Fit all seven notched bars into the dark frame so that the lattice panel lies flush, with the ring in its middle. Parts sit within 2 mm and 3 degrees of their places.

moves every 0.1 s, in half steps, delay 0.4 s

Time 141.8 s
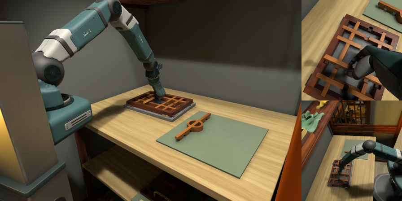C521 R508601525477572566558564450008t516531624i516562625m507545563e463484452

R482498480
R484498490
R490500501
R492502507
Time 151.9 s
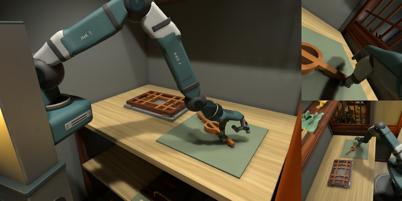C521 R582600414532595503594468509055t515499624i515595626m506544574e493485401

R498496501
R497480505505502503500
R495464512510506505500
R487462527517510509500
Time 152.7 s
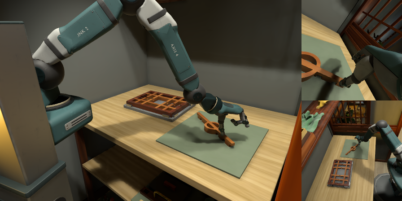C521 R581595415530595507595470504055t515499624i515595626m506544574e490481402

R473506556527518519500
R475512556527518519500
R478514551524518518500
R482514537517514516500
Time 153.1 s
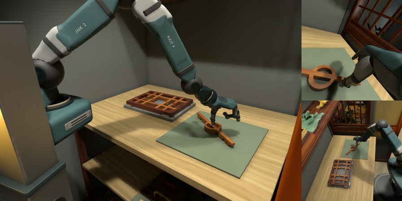C521 R574592428518595526598485487057t515498624i515596626m506544574e486476406

R489512520512510511500
R497508509506506507500
R499504504503504503500
R499500502
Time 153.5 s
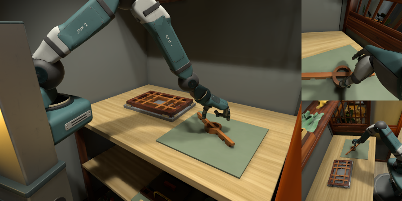C521 R570595438511591539597500474057t515498624i515596626m506544574e485476409

hold
hold
hold
R500522500
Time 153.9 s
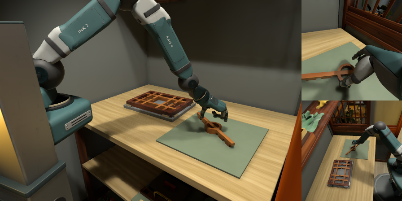C521 R568596440508590543595505470057t515498624i515596626m506544574e486477411

R502544499
R502548499
R500538500
R500526500
R500518500
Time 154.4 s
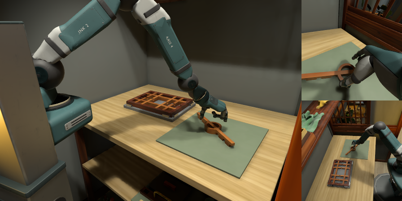C521 R568597440509590543595505470057t515498624i515596626m506544574e487478411

R500510500
hold
hold
Rt500504500i500497500
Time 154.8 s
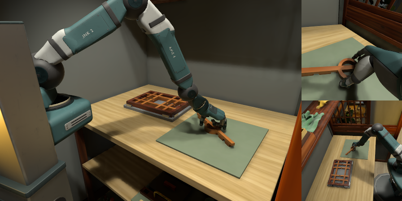C521 R569606440508590543595505470057t515498624i515596626m506544574e491484412

hold
Ri500497500
Rt500504500i500498500m500500499
Rt500501500m500500499
Rt500506500i500496500
Rt500512500i500489500m500500497
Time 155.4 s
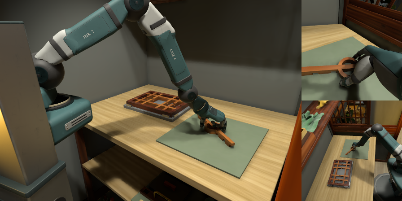C521 R569607440509590543595505470050t515503624i515592626m506544574e491485412

Rt501518500i501483500
Rm500500497
R500494500t501518499i501482500m500500497
R500484500m500500497
R500468500m500500497
R500458500m500500497
R500452500
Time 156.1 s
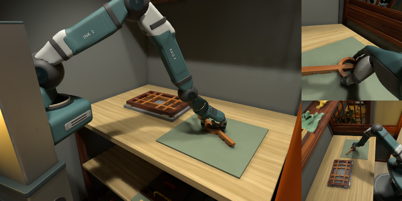C521 R569607440509590543595505470045t515506625i515589626m506544570e491485412

R500456500m500500497
R498472501
hold
Rm500501498
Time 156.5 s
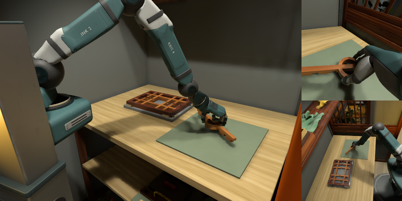C521 R569600440509590543595505470045t515506625i515590626m506544566e488481411

hold
R499498502
R489488518498494501500
R474480537496488501500
R456478557496484501500
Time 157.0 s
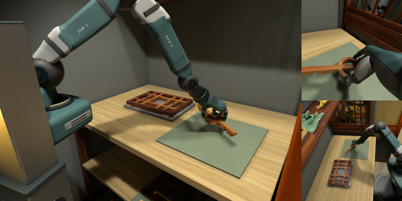C521 R569596440509590543595505470045t515506625i515590626m506544563e486477411

R445482573496480501500
R442486580499480502500
R441488582499482502500
R439490583501482502500
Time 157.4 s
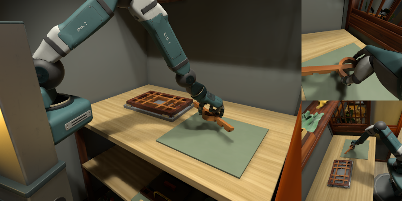C521 R565593445506591542597505475045t515507625i515590626m506545563e483475412

R438490585501482502500
R438492585501482504500
R440494585499482504500
R440496585501482504500
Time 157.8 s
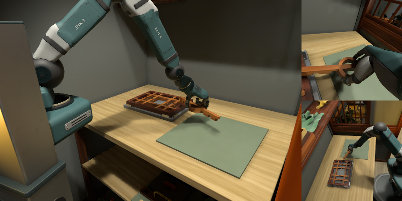C521 R551590463498591541599506491045t515507625i515590626m506545563e476470420

R437496583501482502500
R437496583501482502500
R438498585501482504500
R438500585499482504500
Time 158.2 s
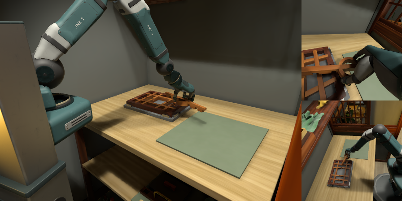C521 R539589479492591540600508502045t515507625i515590626m506545563e472468425

R437502583499480502500
R437506583498480501500
R441512580498480501500
R452518564498482501500
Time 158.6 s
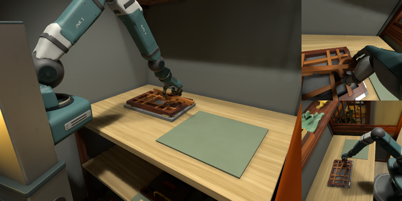C521 R525588498483591538598511517045t515507625i515590626m506545563e465469434

R466522546498484499500
R480528523498490499500
R492532509
R499526502
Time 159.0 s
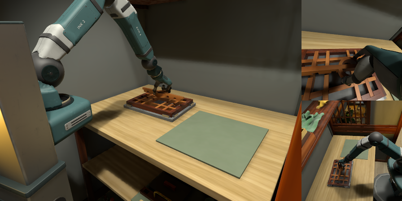C521 R514590512478592534595511530045t515507625i515590626m506545563e462471440

R500516500
R500510500
hold
R500502500
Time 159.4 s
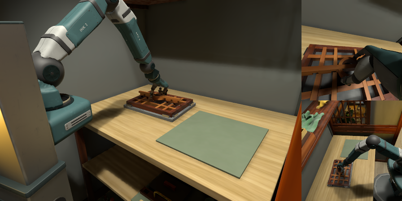C521 R510597517477592531593511535045t515507625i515590626m506545563e463476446

hold
hold
hold
R501500498
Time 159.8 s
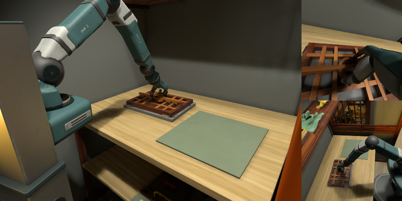C521 R510598517477592531593511535045t515507625i515590626m506545563e463477446

R501502496499502502500
R503502495
R505502496
R505502496
hold
R503500497
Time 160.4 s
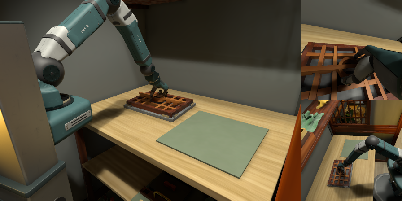C521 R510599516477592531593512534045t515507625i515590626m506545563e463477446

R503500497499498498500
R502504499
R500508500500500500500
R498510501t498518499
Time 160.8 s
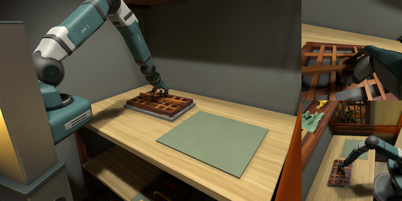C521 R511599516477592531593512534046t515506625i515590626m506545563e464477446

R498512501
R501508504
R504506505
R504504505t502517499
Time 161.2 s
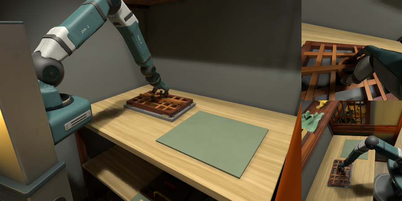C521 R511601515477592530593512534046t515506624i515589626m506545563e464478447

R503502503
R504504505
R504504505
R503502503
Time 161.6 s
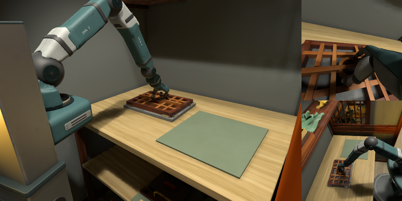C521 R512602516477592531593512534046t514506624i515589626m506545563e465480447

R503500503
R502502501
R501504502
R500504500
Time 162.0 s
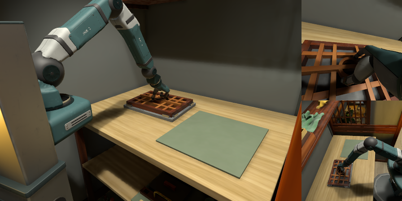C521 R512603517477592530593512534046t515506624i515589626m506545563e465481448

R500502500
R500502500
R498504501
hold
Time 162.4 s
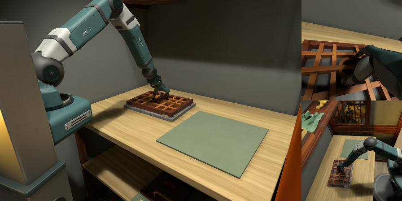C521 R512603517477592531593512534046t514505624i515588626m506545563e466481448

hold
R498500499
hold
hold
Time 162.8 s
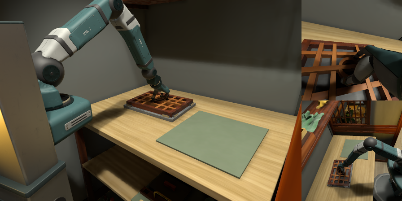C521 R512604517477592531593512534046t515505624i515588626m506545563e466481448

Rt500514500i501487500
R500500500t500505500i500496500
Rt500499500i500501500
Rt500497500i500503500
Rt500495500i500504500
Rt500492500i500506500m500499505
Rt500494500i500503500m500499506
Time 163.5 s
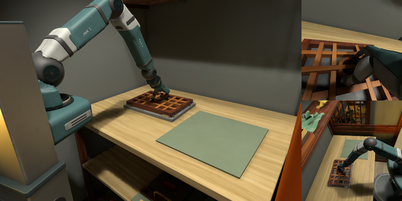C521 R512604517477592531593512534046t515506624i515590626m506545563e466481449

Rt500497500m500500506
Rt500499500m500500506
Rm500500505
Rm500500504
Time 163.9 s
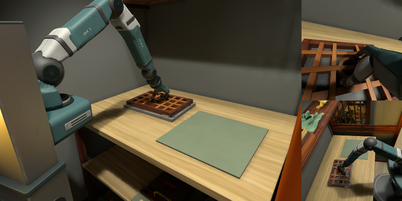C521 R512604517477592531593512534054t515500624i515595626m506544564e466481449

hold
hold
R498476501
R497452497
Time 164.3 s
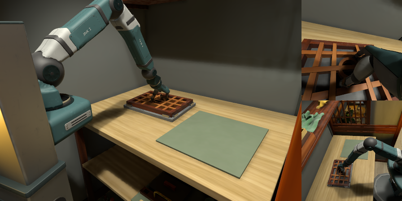C521 R512604517477592531593512534056t515498625i515595626m506544573e466481449

R485436479
R469436459
R459442446
R452454437
